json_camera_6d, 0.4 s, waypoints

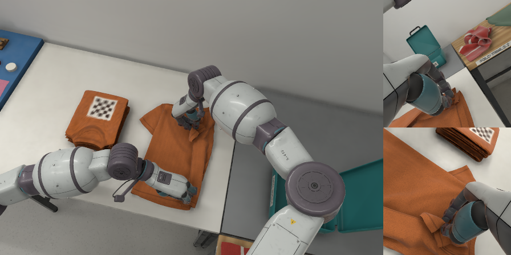R 7 -8 1087, 34 54 77, -90 -3 43, 0, tips 22 51 152, 30 70 155, 6 66 153. L -30 233 954, 28 51 81, -94 -3 34, 0, tips 20 -53 151, 30 -67 154, 6 -67 153. Base. Camera 986, 7 -47 -88
{"right": {"position": [0.007, -0.008, 1.087], "rotation": [-0.253, 0.840, -0.481, -0.905, -0.029, 0.425], "gripper": 0.000, "thumb": [0.022, 0.051, 0.152], "index": [0.030, 0.070, 0.155], "middle": [0.006, 0.066, 0.153]}, "left": {"position": [-0.030, 0.233, 0.954], "rotation": [-0.199, 0.857, -0.474, -0.940, -0.031, 0.340], "gripper": 0.000, "thumb": [0.020, -0.053, 0.151], "index": [0.030, -0.067, 0.154], "middle": [0.006, -0.067, 0.153]}, "base": [0.000, 0.000, 0.000]}

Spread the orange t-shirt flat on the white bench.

{"right": {"position": [0.006, -0.008, 1.087], "rotation": [-0.253, 0.840, -0.481, -0.905, -0.029, 0.425], "gripper": 0.008, "thumb": [0.021, 0.042, 0.153], "index": [0.030, 0.072, 0.155], "middle": [0.006, 0.073, 0.155]}, "left": {"position": [-0.030, 0.233, 0.954], "rotation": [-0.200, 0.857, -0.475, -0.944, -0.038, 0.328], "gripper": 0.008, "thumb": [0.021, -0.043, 0.153], "index": [0.030, -0.073, 0.154], "middle": [0.006, -0.073, 0.154]}, "base": [0.000, 0.000, 0.000]}
